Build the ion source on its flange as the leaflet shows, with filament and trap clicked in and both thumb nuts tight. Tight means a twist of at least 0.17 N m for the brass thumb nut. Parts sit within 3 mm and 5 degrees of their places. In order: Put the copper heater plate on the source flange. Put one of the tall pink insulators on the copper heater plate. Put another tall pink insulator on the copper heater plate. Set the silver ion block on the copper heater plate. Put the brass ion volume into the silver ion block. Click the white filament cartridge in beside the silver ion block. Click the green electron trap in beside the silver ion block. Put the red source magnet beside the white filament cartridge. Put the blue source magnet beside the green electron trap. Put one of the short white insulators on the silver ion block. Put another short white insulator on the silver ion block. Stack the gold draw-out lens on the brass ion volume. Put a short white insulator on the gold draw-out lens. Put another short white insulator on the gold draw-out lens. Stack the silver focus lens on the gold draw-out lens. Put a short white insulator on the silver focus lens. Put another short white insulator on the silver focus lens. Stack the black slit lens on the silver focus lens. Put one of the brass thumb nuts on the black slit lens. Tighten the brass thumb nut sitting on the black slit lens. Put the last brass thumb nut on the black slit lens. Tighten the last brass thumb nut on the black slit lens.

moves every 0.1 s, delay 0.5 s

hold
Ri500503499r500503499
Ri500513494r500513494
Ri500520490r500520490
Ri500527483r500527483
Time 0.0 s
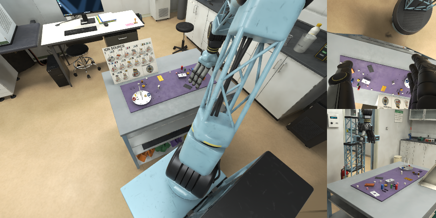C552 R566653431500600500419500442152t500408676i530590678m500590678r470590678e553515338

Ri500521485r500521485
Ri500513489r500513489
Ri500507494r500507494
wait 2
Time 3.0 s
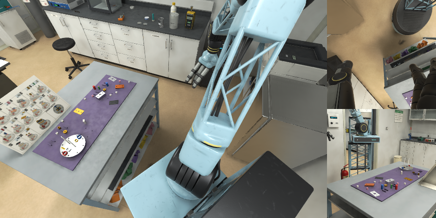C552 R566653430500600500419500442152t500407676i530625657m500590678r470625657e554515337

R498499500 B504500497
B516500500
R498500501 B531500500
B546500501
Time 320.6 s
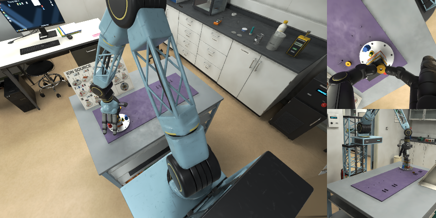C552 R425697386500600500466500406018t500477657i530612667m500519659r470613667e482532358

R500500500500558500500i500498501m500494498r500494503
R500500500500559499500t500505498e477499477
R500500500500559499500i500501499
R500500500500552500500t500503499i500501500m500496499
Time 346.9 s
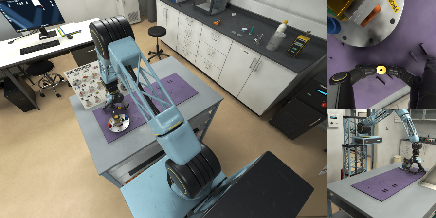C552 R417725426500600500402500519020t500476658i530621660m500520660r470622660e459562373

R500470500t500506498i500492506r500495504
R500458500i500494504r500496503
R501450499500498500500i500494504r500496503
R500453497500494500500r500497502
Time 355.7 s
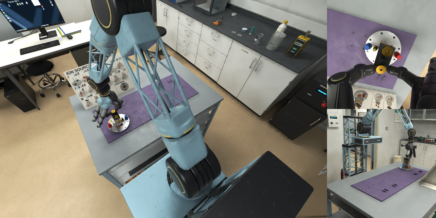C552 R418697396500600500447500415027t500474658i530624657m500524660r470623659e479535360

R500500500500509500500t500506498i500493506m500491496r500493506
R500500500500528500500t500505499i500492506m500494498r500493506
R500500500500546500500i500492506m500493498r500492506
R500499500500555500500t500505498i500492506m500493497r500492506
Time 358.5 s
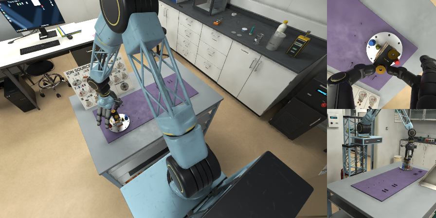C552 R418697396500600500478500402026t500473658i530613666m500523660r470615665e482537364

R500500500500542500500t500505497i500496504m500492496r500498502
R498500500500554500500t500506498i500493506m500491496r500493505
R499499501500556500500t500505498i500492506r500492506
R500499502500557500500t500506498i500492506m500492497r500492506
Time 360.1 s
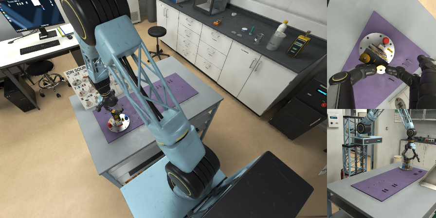C552 R419697396500600500412500547019t500477658i530603672m500519660r470602673e463533346

R500500500t500498500
R500500500500493500500i500504497m500502500r500504497
R499500499500472500500i500510493r500510493
R499500499500453500500i500512491r500511492
R499500500500443500500t500501500i500510492r500512491
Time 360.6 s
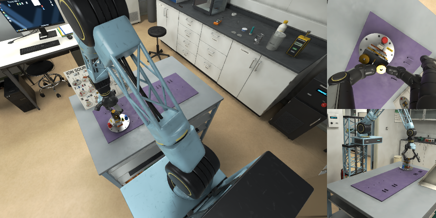C552 R419697396500600500412500548024t500474657i530608669m500522660r470606671e463533345

R499500500500441500500i500507494r500510492
R499500499500441500500i500505496
R500500499500441500500r500503497
R501500500499442500500
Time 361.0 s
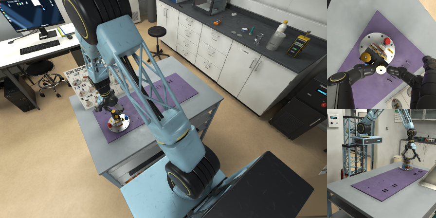C552 R419697396500600500401500516027t500473658i530617663m500523660r470614666e466533348

R501500500499442500500r500502498e521505520
R501500499499443500500r500504496
R500500498500448501500t500502500m500498500r500504497
R500500500500467501500t500505500m500496500
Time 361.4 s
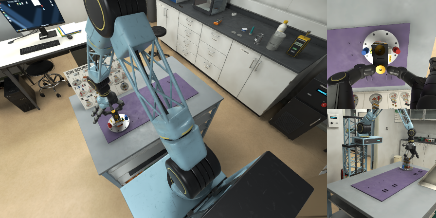C552 R418697396500600500429500430026t500474658i530625657m500523660r470623659e474534356

R500500500500487500500t500502499i500499501m500498499r500502498
Rt500503499i500494505m500495498r500497503
R500500499500507500500t500504498i500493506m500492496r500493506
R500500500500526500500t500504498i500492506m500495497r500493506
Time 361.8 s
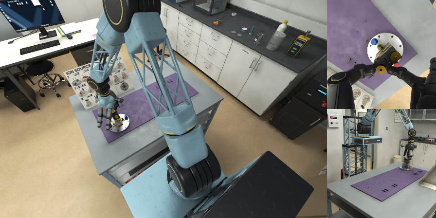C552 R419697396500600500490500400026t500474658i530625657m500523660r470622659e483536364

R500500500500545500500t500503498i500492506m500496498r500492506
R499499500500555500500t500503498i500492506m500495498r500492506
R500499501500557500500t500504498i500492505r500492506
R501499501500558500500i500492505r500492505
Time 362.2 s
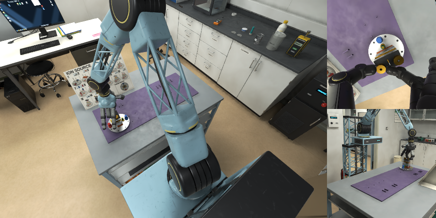C552 R419697396500600500499500400021t500476657i530620661m500520659r470621660e484537365

R500500501500559500500t500506498i500492505m500492497r500493504
R501499501501559500500t500506498i500492505r500495503
R501499501501559499500i500492504r500494503
R501499500500558499500t500506498i500493503r500494503e476498477
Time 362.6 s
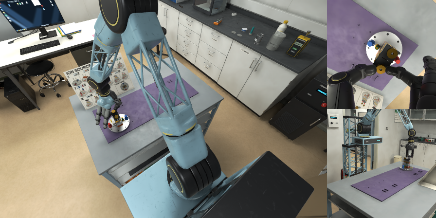C552 R418697396500600500436500423020t500476657i530611668m500520659r470612668e477535359

R501500500500556500500t500505498i500496502m500493497r500497502
R500499500500538500500t500502499i500502499m500497499r500502499
R500499500500514500500t500499500i500504498m500501500r500504498
R500500500500481500500
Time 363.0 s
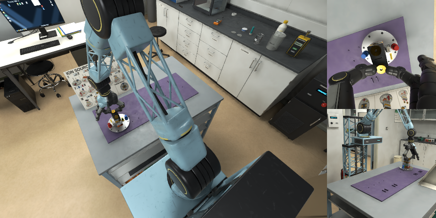C552 R419697396500600500400500507019t500477657i530599674m500520659r470602673e468534351

R499500499500456500500m500501500
R499500499500443500500t500499500m500501500
R499500499500441500500t500498500i500501500m500502500
R500500500500441500500
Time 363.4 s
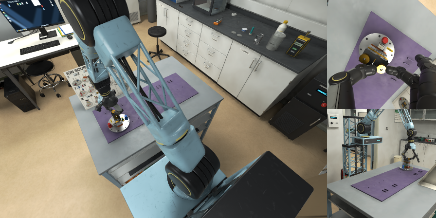C552 R419697396500600500412500548021t500476658i530599674m500520660r470603673e463534346

R500500500500441500500t500498499
R500500500500441500500t500499499
R500500499500442500500t500501500i500511493m500501500r500510493
R500500499499443500500t500501501i500516490r500514490
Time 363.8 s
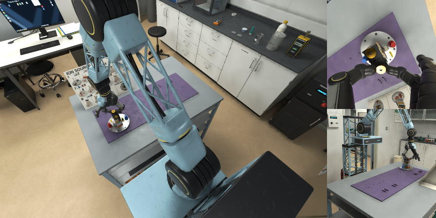C552 R418697396500600500402500481024t500475657i530601673m500522660r470604672e469534352

R501500499499445500500i500521485m500499500r500518486
R501500500499461501500t500504501m500496501
R501500500500481501500t500501500i500506494m500498500r500507495
Ri500502498r500503498
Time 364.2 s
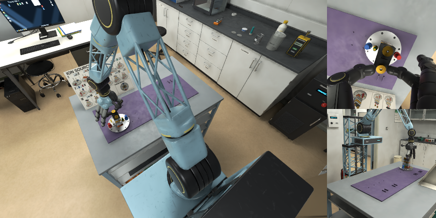C552 R418697396500600500448501414026t500473657i530604672m500523660r470606671e478535360

R499500499500503500500m500499500
R499500500500521500500t500502499i500499501m500496498r500498502
R500500500500541500500t500505498i500493506m500492497r500495504e482494483
R499500500500553500500t500506498i500493506m500491496r500491508
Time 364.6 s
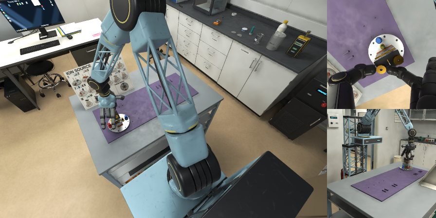C552 R419697396500600500502500400022t500475658i530623658m500521660r470624657e485537366

R499499501500556500500i500492506
R500499502500557500500t500506498i500492506m500492497r500492506
R500499501500558499500i500492506r500492506
R500500501500558499500i500492505r500492506
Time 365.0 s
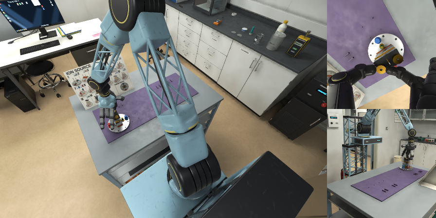C552 R418697396500600500466500406019t500476657i530621661m500519659r470621660e481536363

R501500501500558500500i500492505r500492505
R501500501501558500500t500504498i500492505m500493497r500497502
R501499501500558499500i500492504m500494498
R501500501500544499500t500502500i500498501m500497499
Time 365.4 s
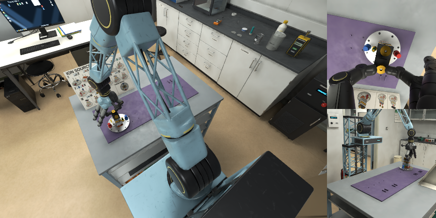C552 R418697396500600500413500451018t500477658i530612667m500518659r470613667e473534355

R501500501500523500500t500500499i500505497m500499500
Rt500499500m500501500
hold
Rt500499500m500501499
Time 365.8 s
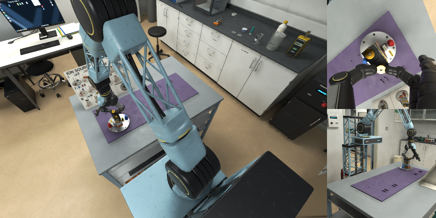C552 R419697396500600500405500530018t500477658i530602673m500519660r470607671e465534348

Rt500498499m500501499
Rt500497500m500503500
R500500499500494500500m500502500
R499500499500474500500t500499500i500504497m500502500r500504497
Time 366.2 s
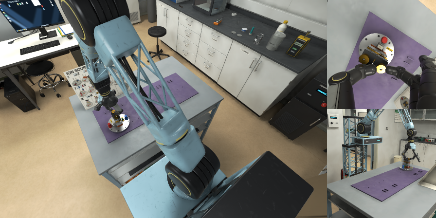C552 R419697396500600500413500549021t500476658i530607670m500520660r470608670e463534346

R499500499500454500500i500511493r500510493
R500500500500443500500i500513491m500501500r500510492e517500517
R500500499500441500500i500511492r500510492
R499499499500441500500i500506494r500508493
R500500499500441500500i500504496r500506495
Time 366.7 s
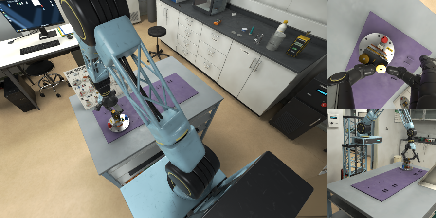C552 R419697396500600500410500544026t500473658i530607670m500522660r470608670e464534347

R500500500499442500500i500505496r500504497
R501500500499442500500i500505496
R500500500499443500500i500505496
R501500499500447501500t500502500m500499500
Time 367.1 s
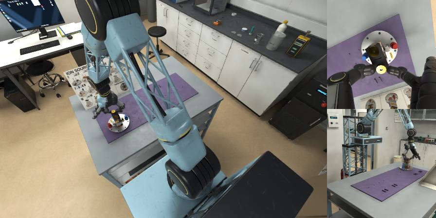C552 R418697396500600500406500467027t500473657i530620661m500523660r470619661e472534354

R500500499500465501500t500505500m500496500r500501499
R501500500500485500500
R500500500500498500500t500499500m500500501
R500500500500506500500t500500499i500498502m500498499r500500499
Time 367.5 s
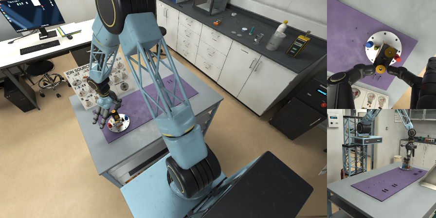C552 R419697396500600500461500408027t500473657i530624658m500523660r470624657e481536363

R500500500500524500500t500503499i500493506m500494497r500497502
R499500500500544500500t500505498m500491496r500494505
R499500500500554500500i500492506r500493505
R500500501500556500500t500506498i500492506m500492497r500495504
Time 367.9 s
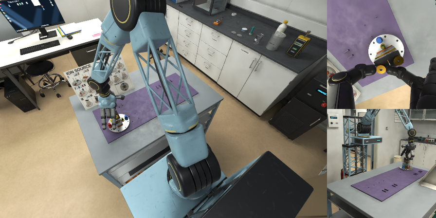C552 R419697396500600500502500400022t500476658i530625657m500521660r470623658e484537366

R501500501500557500500i500492506r500496503e477495478
R501500501500558500500t500506498i500492505
R500499500500559500500i500492505r500499501
R501500501500559500500i500492505
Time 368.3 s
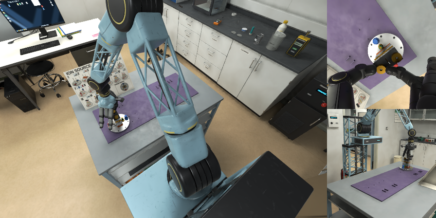C552 R418697396500600500462500407019t500476657i530619662m500518659r470615665e479536361

R501500500500559499500i500492505
R501500500500557499500t500504499i500493503m500494498
R500500500500540500500t500502499i500500499m500497499
R500500500501516500500t500499500i500506497m500499500
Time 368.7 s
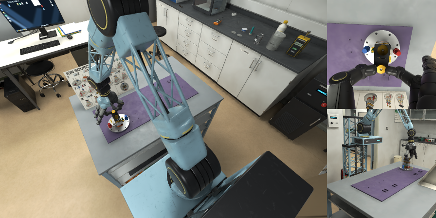C552 R419697396500600500407499464018t500477657i530609669m500518659r470609669e471534353

R499500499500484500500m500501500
R499500499500458500500t500499500
R499500500500444500500t500499500m500501500
R500500500500441500500t500498500m500502500
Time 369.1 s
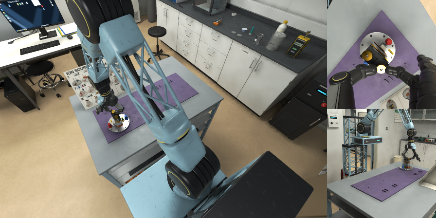C552 R419697396500600499409500543018t500477657i530599674m500519659r470608670e463534346

R499500499500441500500t500498499m500502499
R500500499500441500500t500498499
R501500500500442500500t500499500
R501500500499442500500i500501499r500501499e520505519
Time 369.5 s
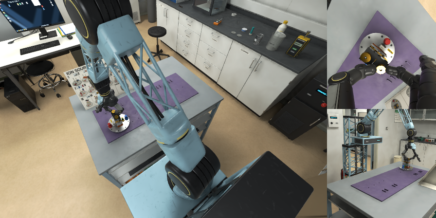C552 R419697396500600500401500514022t500475658i530607671m500520660r470608670e467534350

R500500500499443500500t500501501i500507495m500501501r500507495
R500500499500444500500i500518486r500517487
R500500499500459501500t500505501m500497501
R501500499500479501500t500502500i500510492m500498500
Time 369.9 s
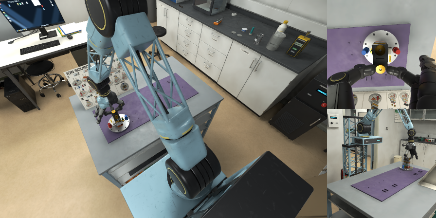C552 R418697396500600500423500436026t500473657i530607671m500522659r470608670e476535358

R500500500t500503499i500500501m500495498r500502498
R500500500500502500500t500504497i500492506m500493496r500496503
R500500500500518500500t500505497i500493506m500492496r500492506
R500500500500539500500t500506498i500491507m500492497r500492506
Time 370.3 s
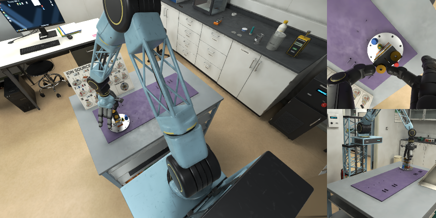C552 R418697395500600500496500400025t500474658i530621660m500523660r470621661e483537365

R499500500500553500500i500495503r500495503
R499499501500556500500t500506498i500496503r500499501
R500500501500557500500r500501499
R500500501500558500500i500501499
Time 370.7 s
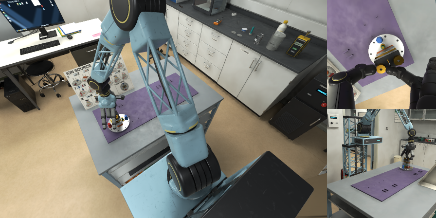C552 R419697396500600500499500400021t500476657i530617664m500520659r470617664e483537365

R500500500500558500500m500491496r500502499
R500500500500558499500
R500500500500559499500t500506498i500497502
R500500500500559500500i500495503
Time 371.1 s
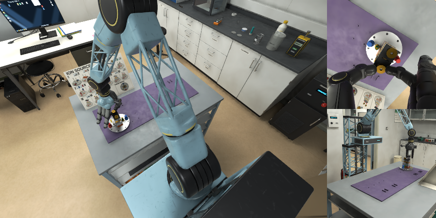C552 R418697396500600500434500425020t500477657i530607671m500520659r470606671e475535357

R500499500500546500500t500503499i500498501m500496499r500501500
R500500500500524500500t500500499i500502498m500500501r500499501
R500500500t500499500m500501500
hold
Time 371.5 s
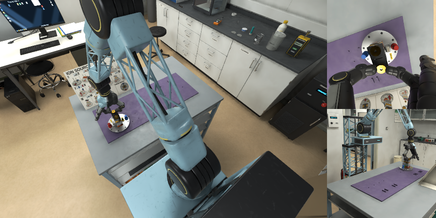C552 R418697396500600500400500498019t500477657i530608670m500519659r470606672e467534350

Rt500499500m500501499
Ri500501500m500501499
R500500500t500498499m500502499
R501500500500496500500
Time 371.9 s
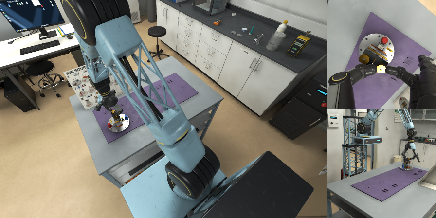C552 R419697396500600500413500549021t500476658i530605671m500520660r470606672e463533346

R500500500500477500500m500501500
R500500500500456500500i500505496r500506496e512500512
R500500501500444500500t500500501i500511492m500501501r500511492
R500500500500441500500i500512491
